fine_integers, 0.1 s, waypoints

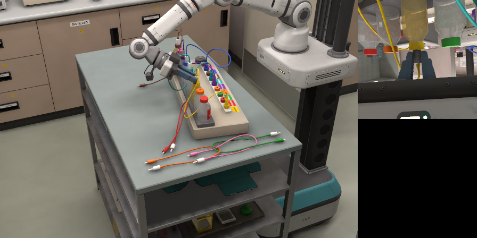R 600 186 165, -75 46 -47, -52 -85 -1, 13. Base. Camera 1173 1487 924, -30 -78 -55, -92 38 -3
60040,18626,16491,-23842,6623,14222,1339,0,0,0

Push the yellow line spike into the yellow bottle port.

60056,18632,16219,-24026,6703,14049,0,22,1,0
